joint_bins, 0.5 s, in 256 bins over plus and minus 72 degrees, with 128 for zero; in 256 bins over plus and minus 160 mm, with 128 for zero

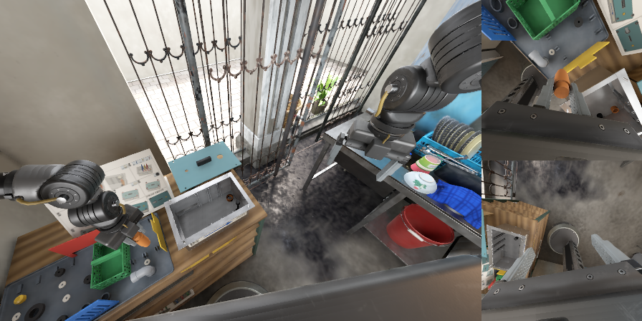R joints 145 54 -126 139 -75 28 -156, 360 -351 461, 0 0 -100, -58 -81 0, 110. L joints 91 48 -115 134 -71 -16 54, 360 303 219, 0 0 -100, 88 -47 0, 31. Torso joints 926. Base. Camera 129 -12 800, 66 -10 -74, -15 -99 0

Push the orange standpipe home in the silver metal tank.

127 128 128 128 128 126 128 255 133 95 130 104 133 142 165 0 131 128 128 128
